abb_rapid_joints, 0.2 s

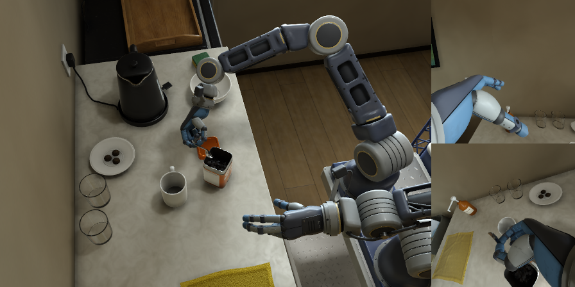R joints 72 51 63 91 6 53 20, 699 -257 216, -14 92 -38, 81 -12 -58, 0, tips 14 31 90, 16 42 91, 5 38 52, -8 36 47. L joints -11 -21 -3 137 -8 -15 53, 609 49 417, 62 -56 -55, -78 -46 -42, 81, tips 13 11 103, 20 -89 104, 5 -89 105, -8 -34 56. Torso joints 577. Camera 769 359 1178, -11 -54 -84, -98 18 1
T_ROB_R: MoveAbsJ [71.5,51.4,62.9,91.1,6.4,52.5,20.3], vmax, fine, tool0;
T_ROB_R: g_MoveTo 0.0;
T_ROB_R: Set_thumb [14.5,31.1,90.0];
T_ROB_R: Set_index [16.1,42.5,91.4];
T_ROB_R: Set_middle [5.5,38.3,52.4];
T_ROB_R: Set_ring [-8.3,36.3,46.9];
T_ROB_L: MoveAbsJ [-10.7,-21.3,-3.5,136.9,-7.6,-15.2,53.3], vmax, fine, tool0;
T_ROB_L: g_MoveTo 80.6;
T_ROB_L: Set_thumb [12.6,10.6,103.2];
T_ROB_L: Set_index [19.8,-88.9,104.3];
T_ROB_L: Set_middle [5.3,-89.4,105.3];
T_ROB_L: Set_ring [-8.2,-33.6,55.6];
Set_torso [577.4];

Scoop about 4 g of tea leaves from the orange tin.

T_ROB_R: MoveAbsJ [71.6,51.6,62.9,91.2,6.5,52.5,20.2], vmax, fine, tool0;
T_ROB_R: Set_thumb [15.4,37.1,86.9];
T_ROB_R: Set_index [16.8,37.3,88.2];
T_ROB_R: Set_middle [5.4,38.3,52.4];
T_ROB_R: Set_ring [-8.2,36.3,46.8];
T_ROB_L: Set_thumb [12.6,10.3,103.3];
T_ROB_L: Set_index [19.9,-89.0,104.3];
T_ROB_L: Set_middle [4.9,-89.5,105.3];
T_ROB_L: Set_ring [-8.0,-33.2,56.1];
